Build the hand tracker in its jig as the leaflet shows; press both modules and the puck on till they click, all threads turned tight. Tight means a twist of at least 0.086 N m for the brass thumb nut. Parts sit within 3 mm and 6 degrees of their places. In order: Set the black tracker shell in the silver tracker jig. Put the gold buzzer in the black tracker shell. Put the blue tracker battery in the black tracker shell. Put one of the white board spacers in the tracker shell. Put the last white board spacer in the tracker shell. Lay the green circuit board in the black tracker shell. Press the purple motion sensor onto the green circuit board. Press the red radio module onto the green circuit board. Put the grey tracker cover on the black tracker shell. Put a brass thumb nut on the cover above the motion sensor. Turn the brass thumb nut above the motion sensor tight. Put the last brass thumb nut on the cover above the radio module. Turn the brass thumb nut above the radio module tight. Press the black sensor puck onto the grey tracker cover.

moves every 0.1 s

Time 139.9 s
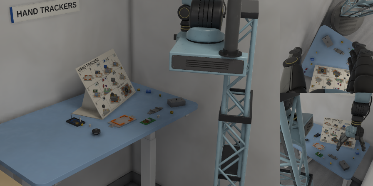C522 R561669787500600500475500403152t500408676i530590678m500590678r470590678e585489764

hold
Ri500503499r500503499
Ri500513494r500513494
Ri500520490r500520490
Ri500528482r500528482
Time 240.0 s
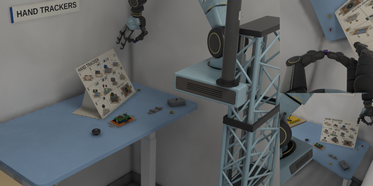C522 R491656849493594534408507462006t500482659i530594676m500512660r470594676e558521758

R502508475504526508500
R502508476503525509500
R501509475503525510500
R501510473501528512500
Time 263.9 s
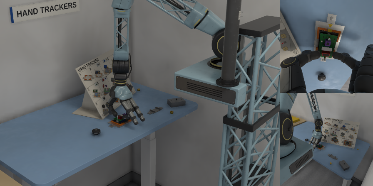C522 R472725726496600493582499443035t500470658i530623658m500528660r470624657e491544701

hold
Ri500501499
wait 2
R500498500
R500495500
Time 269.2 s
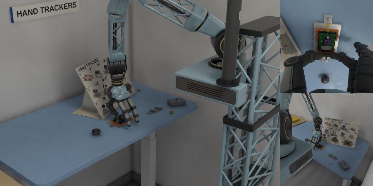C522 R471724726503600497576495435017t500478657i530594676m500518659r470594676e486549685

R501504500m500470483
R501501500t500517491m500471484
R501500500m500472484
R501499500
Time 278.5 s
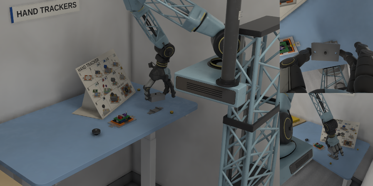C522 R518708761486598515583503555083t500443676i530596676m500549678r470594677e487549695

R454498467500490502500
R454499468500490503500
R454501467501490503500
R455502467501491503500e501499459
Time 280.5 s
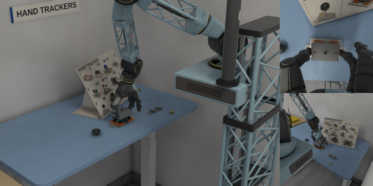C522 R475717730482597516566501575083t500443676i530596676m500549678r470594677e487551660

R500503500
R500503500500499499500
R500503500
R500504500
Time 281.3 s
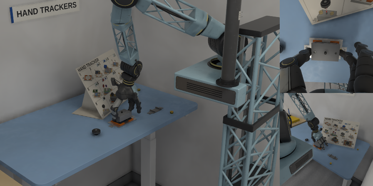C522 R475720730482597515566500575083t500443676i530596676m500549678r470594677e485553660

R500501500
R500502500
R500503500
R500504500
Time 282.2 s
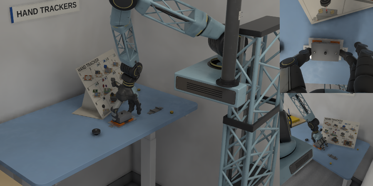C522 R475722730482597515566500575083t500443676i530596676m500549678r470594677e484556659

R500501500
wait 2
Rt500506500m500492499
R500500500t500501500m500500501
Rt500499500m500501500
hold
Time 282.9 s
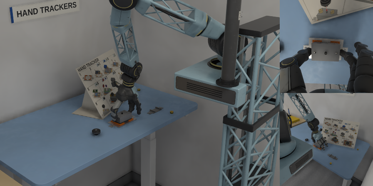C522 R475722730482597516566500575086t500442676i530596676m500551678r470594677e484556659

Rm500500499
Rt500499500
Rt500496500i500502499m500505500r500502499
Rt500491500i500515492m500512501r500516491
R500498500t500491500i500517490r500517491
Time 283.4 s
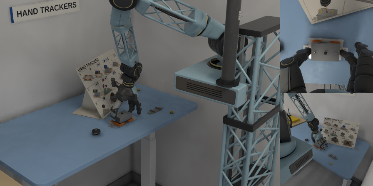C522 R475722730482597516566500575094t500439676i530600675m500556678r470598675e484556659

R500495500t500495500i500516490m500506500r500517490
R500491501t500499500i500512491r500516489
R501489501t500503500i500512490r500513490
R501488500i500510492r500510492
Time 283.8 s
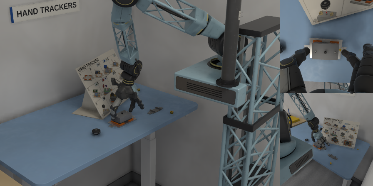C522 R475719730482597516566500575105t500434676i530618662m500562678r470620661e486552660

R500488499
R500491500r500503497
R500494500
R500497500
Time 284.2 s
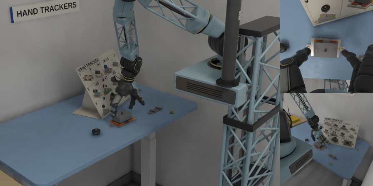C522 R475715730482597516566500575102t500436676i530625657m500562678r470623659e489547661

Rr500503497
hold
hold
hold
R501495500t500503500m500497500r500503497
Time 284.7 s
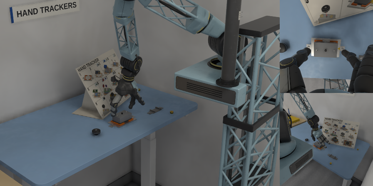C522 R475714730482597516566500575102t500436676i530625657m500561678r470622659e489547661

R502490501t500507500m500493500
R509485504500498501500t500510500m500490500
R518484507499496502500t500510500m500489500r500503497
R528488511499492502500t500508500m500488496
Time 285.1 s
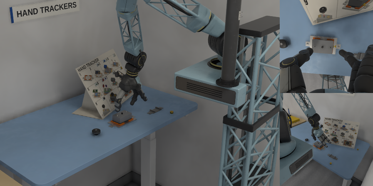C522 R481708732480597514562502578082t500445676i530625657m500551678r470621660e492542662

R535493515500488500500t500506500m500488491
R539497517501486498500t500505499m500488486
R539500516501485496500t500507494m500490486
R540502516502485494500t500510489m500490490
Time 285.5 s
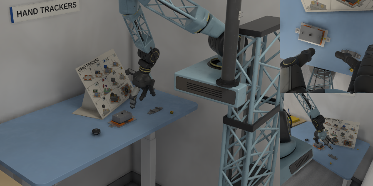C522 R497707739481597511544498590059t500453673i530625657m500535663r470621660e489546665

R539503516502485494500t500511485m500490496e487519509
R539504516501486494500t500511487m500496499e486522511
R539506516501486494500t500509491m500497500
R539508516501485494500t500507496m500497500
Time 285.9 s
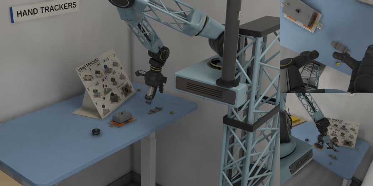C522 R514709746487599510523493597039t500466658i530625657m500529661r470621660e483556670

R538508516501486494500t500505499
R537509515500486494500t500504501
R538511515500487495500t500494504m500498499
R537513515499488495500t500503501m500499500r500505496
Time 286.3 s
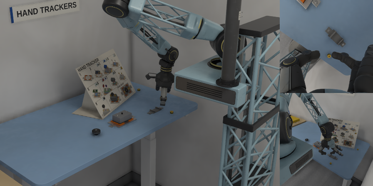C522 R530714752493599508502492600035t500468659i530625657m500526660r470621660e477568680

R535515515498489494500e489536529
R530516513497492495500e491534528
R524517510497495496500r500501499
R515516507
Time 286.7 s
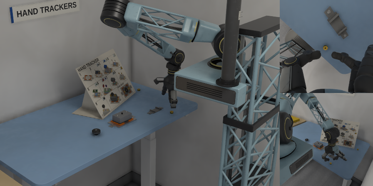C522 R542721757499600503490496599030t500472658i530625657m500525660r470625657e473582692

R508514504
R503510500500500499500
R501506499
hold
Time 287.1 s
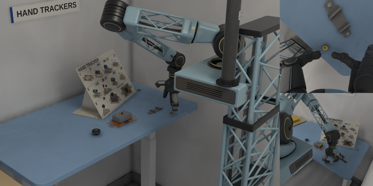C522 R543725758500600503490497599030t500472658i530625657m500525660r470625657e472587695

hold
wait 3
R498502499t500503500m500496500
R496505498t500504500m500495500
R496507498t500504500m500495500
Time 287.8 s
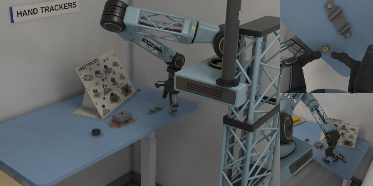C522 R542726757500600503490497599026t500474658i530625657m500523660r470625657e472588695

R497508498t500504500m500495500
R498509499t500504500m500495500
R499509500m500495500
R500506500t500504499m500495499
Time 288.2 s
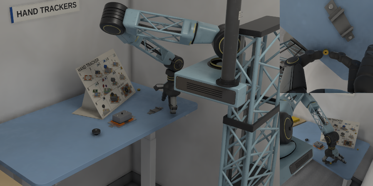C522 R541729757500600503490497599016t500478659i530625657m500517660r470625657e471591694

R501504500t500504499m500495500
Rt500504499m500495500
Rt500499500m500499500
Rt500501499i500499501m500496498r500498502
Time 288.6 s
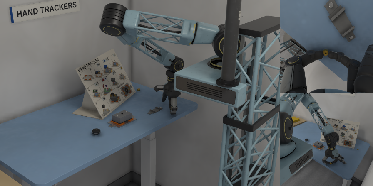C522 R542730757500600503490497599011t500480658i530625657m500514660r470625657e471592695

Rt500502498i500496503m500495497r500495504
R500498500t500504498i500495504m500495497r500494505
R500496500i500495504r500495505
R500492500i500492506m500494497r500493506
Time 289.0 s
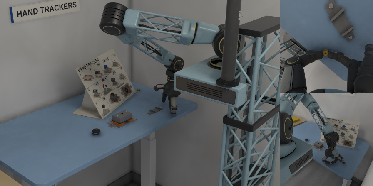C522 R542729757500600503490497599011t500480658i530619662m500514660r470620662e471591695

R500489500t500505498i500492506m500493497r500493505e501493495
R500487500i500492506m500492496r500496503e502490496
R500488500t500506497i500492505r500498502e502489497
R500491500i500492505m500490495r500494504
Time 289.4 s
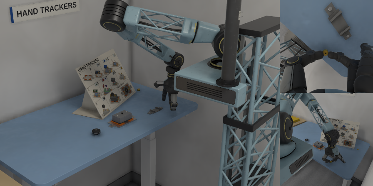C522 R542724757500600503490497599011t500480658i530609669m500514660r470615666e472586693

R500494500t500507497i500492505r500494504
R500497500i500492505m500489494r500496502
Ri500493504
hold
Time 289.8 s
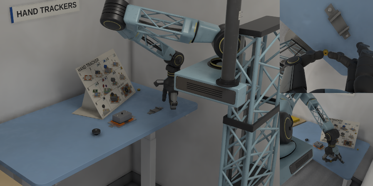C522 R541723757500600503490497599011t500480659i530600674m500514660r470603673e472585693

Rt500507496i500497501r500505497
R500499500i500497501
R497494499
R493488498501499501500i500497501
R484483494502497503500
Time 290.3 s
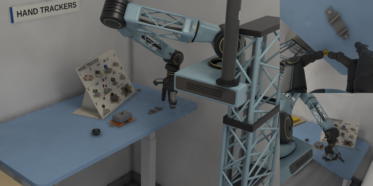C522 R540720757499600504490496599011t500480659i530596675m500514660r470608670e473582691

R474481491503494504500
R462480487504491505500e506476455
R454481485505488505500
R450484483505486505500
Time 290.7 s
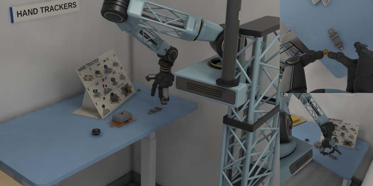C522 R525712751492599509478489597011t500480659i530595676m500514660r470608670e476571673

R449487484504486504500
R449489484503486504500e512485457
R448491484503486504500
R447495483501486501500
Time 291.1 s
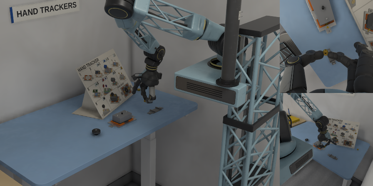C522 R503707744484598512459483590011t500480659i530595676m500514660r470608670e481564655

R447498484499487497500e510491475
R454502487496490492500e504503480
R464506490494494488500e498512489
R477511494496497490500e495515497
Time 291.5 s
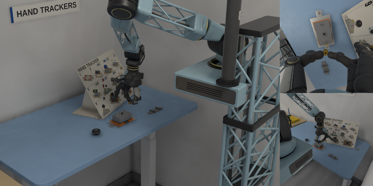C522 R483708738494600505445492583011t500480659i530595676m500514660r470608670e483564646

R488513498498499495500e495513501
R496511499
R499506500
R500502500
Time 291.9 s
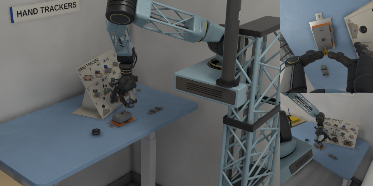C522 R480712737499600503444497583011t500480659i530595676m500514660r470608670e482568647

R501501500
hold
hold
hold
hold
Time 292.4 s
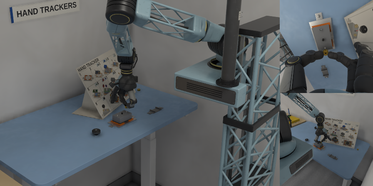C522 R480713737498600503444496583011t500480659i530595676m500514660r470608670e481568647

hold
R500502500
R500505499
R500508499
R499508499
